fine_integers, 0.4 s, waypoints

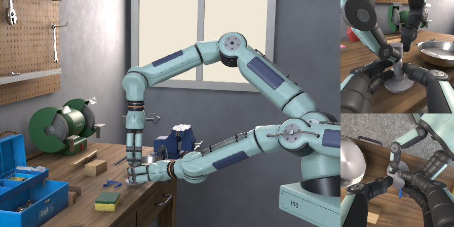R 484 -684 91, 0 0 -100, 54 84 0, 17, tips 0 -20 176, 15 19 178, -15 19 178. L 484 -674 38, 30 -92 -26, -95 -31 1, 15, tips 0 20 176, 15 -16 178, -15 -19 177. Camera 1317 1010 573, -49 -86 -17, -87 50 2
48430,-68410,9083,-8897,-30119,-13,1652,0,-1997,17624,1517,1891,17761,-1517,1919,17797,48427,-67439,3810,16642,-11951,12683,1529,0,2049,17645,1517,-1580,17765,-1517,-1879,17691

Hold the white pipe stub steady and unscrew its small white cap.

48588,-68390,9066,2268,-31316,3,179,0,-1290,17323,1517,1407,17634,-1517,1391,17638,48405,-67419,3743,16537,-12080,12695,49,0,-570,16437,1517,374,16847,-1517,509,16619
